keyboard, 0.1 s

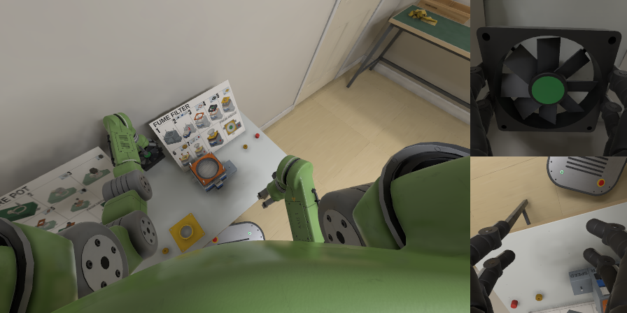R 154 676 166, 0 100 0, -91 0 -41, 79, tips 18 -48 147, 18 47 146, -18 48 147, -18 -48 147. L -440 786 401, 0 100 0, -70 0 -72, 113, tips 18 64 148, 18 -65 148, -18 -65 148, -18 64 148. Base. Camera 855, 0 89 45, 100 0 0

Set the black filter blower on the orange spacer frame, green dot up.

L> d6 r3 s7 x15
